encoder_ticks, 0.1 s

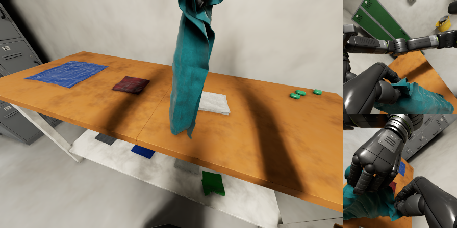R joints 141 24 -64 48 105 -101 -19, 549 -152 1252, 14 4 -99, 52 85 11, 0, tips 16 41 125, 19 55 126, 4 50 126, -13 47 122, -27 49 110. L joints 139 -2 -64 37 135 -98 -48, 455 -96 1224, 2 -22 -98, 39 90 -19, 0, tips 8 -47 121, 20 -53 126, 3 -59 127, -13 -48 121, -28 -50 109. Torso joints 137. Head -10 30. Camera 204 -17 1214, 71 -15 -69, -16 -99 4
3654,2322,1324,2597,3244,903,1831,0,16,41,125,19,55,126,4,50,126,-13,47,122,-27,49,110,3624,2027,1322,2471,3583,933,1506,0,8,-47,121,20,-53,126,3,-59,127,-13,-48,121,-28,-50,109,137,1937,2386

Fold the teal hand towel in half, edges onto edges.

3654,2321,1324,2597,3244,903,1831,0,20,75,107,20,34,117,5,41,121,-13,47,122,-27,49,109,3624,2028,1322,2475,3582,935,1508,0,18,-69,110,20,-34,117,4,-46,121,-13,-47,121,-27,-50,109,137,1935,2387
